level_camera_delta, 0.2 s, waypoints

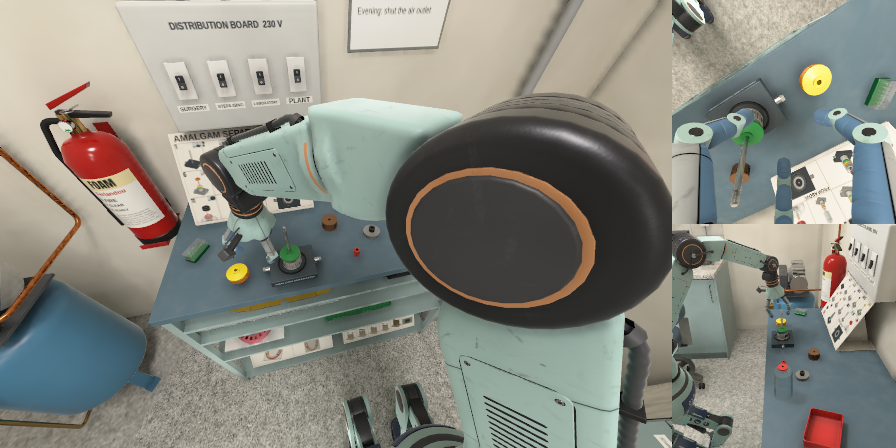R -191 437 349, -13 98 15, -68 -20 70, 76, tips 0 -46 147, 40 23 146, -40 23 147. Base. Head -11 46. Camera 573, 0 72 70, 100 0 0

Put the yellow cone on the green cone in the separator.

R454491493490492492501t500500500i501501500m500500500 E499500
